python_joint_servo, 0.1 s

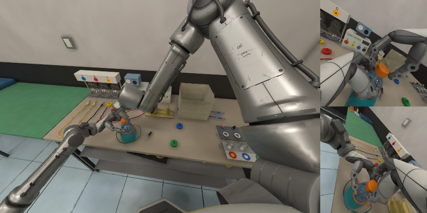R joints 121 33 -130 123 34 -36 122, 561 46 166, 0 -1 -100, 88 47 0, 48, tips 13 19 134, 25 82 135, 7 83 135, -11 83 132. L joints 23 40 -30 117 78 -42 47, 561 44 119, -30 -87 -39, -95 32 0, 52, tips 13 -15 134, 25 -81 135, 7 -86 135, -11 -82 132. Torso joints 682. Base. Head -18 42. Camera 135 -25 607, 71 -23 -67, -31 -95 0
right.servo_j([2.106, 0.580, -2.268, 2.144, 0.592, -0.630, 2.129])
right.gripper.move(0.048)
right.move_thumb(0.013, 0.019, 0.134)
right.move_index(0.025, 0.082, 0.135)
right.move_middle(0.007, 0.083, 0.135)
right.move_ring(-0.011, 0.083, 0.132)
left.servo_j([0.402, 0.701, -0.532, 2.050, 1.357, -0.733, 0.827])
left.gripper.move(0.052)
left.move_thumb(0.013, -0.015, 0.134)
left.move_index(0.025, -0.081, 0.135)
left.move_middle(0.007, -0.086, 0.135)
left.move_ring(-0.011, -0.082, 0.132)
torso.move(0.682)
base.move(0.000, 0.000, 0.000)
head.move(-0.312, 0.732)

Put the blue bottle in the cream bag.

right.servo_j([2.041, 0.668, -2.284, 2.042, 0.383, -0.267, 1.828])
right.move_thumb(0.014, 0.019, 0.134)
right.move_middle(0.007, 0.083, 0.136)
right.move_ring(-0.011, 0.083, 0.131)
left.servo_j([0.402, 0.701, -0.532, 2.048, 1.360, -0.733, 0.825])
left.gripper.move(0.037)
left.move_thumb(0.013, -0.051, 0.125)
left.move_index(0.023, -0.063, 0.131)
left.move_middle(0.007, -0.075, 0.133)
left.move_ring(-0.010, -0.076, 0.131)
